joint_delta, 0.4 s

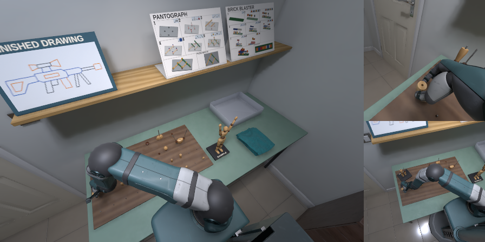R joints -47 67 95 -25 38, 458 479 70, -13 40 -91, 95 31 0, 11, tips 15 28 124, 15 64 125, 7 43 69. Torso joints 755. Base. Head -28 47. Camera 11 137 947, 61 -32 -73, -46 -89 0

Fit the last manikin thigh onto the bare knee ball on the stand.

R541425521554502489t501511497i501490497m500500495 B500500500
